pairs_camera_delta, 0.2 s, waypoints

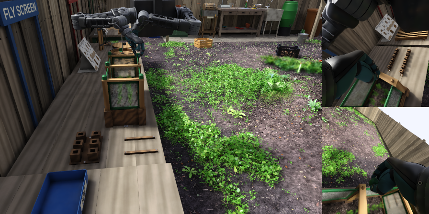R -143 -335 1450, 3 90 44, 93 14 -33, 16, tips 15 30 124, 23 62 125, 5 59 126, -10 44 55. L -204 -454 1661, -2 88 47, 88 24 -41, 0, tips 15 -43 123, 24 -52 125, 6 -51 125, -10 -41 60. Base. Camera 1481, 2 -88 -47

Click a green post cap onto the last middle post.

R: position x=+1 y=+1 z=-1 grip=-16 thumb thumb_x=+1 thumb_y=+23 thumb_z=-8 index index_x=-2 index_y=-16 index_z=-6 middle middle_x=+0 middle_y=-13 middle_z=-6 ring ring_x=+0 ring_y=+0 ring_z=+0 | L: position x=+0 y=+0 z=+0 rotation rx=-0.4 ry=-0.1 rz=-0.1 grip=+1 thumb thumb_x=+0 thumb_y=-2 thumb_z=+0 index index_x=+0 index_y=+1 index_z=+0 middle middle_x=-1 middle_y=+0 middle_z=-1 ring ring_x=+0 ring_y=+0 ring_z=+0 | base forward=-19 left=+5 turn_left=+0.0
